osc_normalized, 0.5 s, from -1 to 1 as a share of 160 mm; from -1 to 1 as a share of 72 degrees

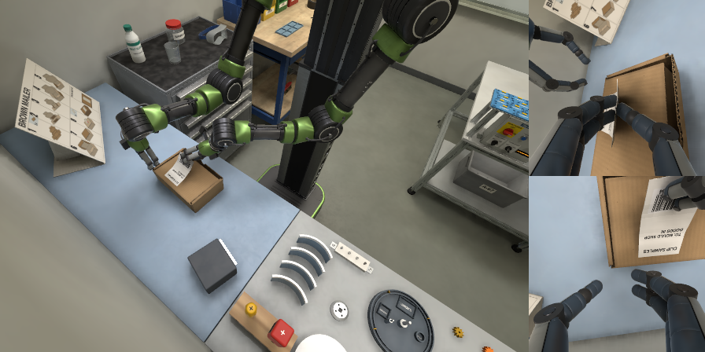R 613 -328 991, 0 2 -100, 8 100 2, 38, tips 0 -28 145, 12 27 146, -12 27 146. L 513 -238 972, 57 -62 -54, -68 2 -74, 0, tips 0 7 145, 12 -7 146, -12 -6 146. Base. Camera 828 300 1711, -49 -29 -82, -59 80 7

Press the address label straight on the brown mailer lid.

[0.000, 0.000, 0.000, 0.000, 0.000, 0.000, 0.39, 0.000, 0.000, 0.000, 0.000, 0.000, 0.000, 0.000, 0.000, 0.000, 0.000, 0.000, 0.000, 0.000, 0.000, 0.000, 1.00, 0.000, 0.000, 0.000, 0.000, 0.000, 0.000, 0.000, 0.000, 0.000, 0.000, 0.000, 0.000]
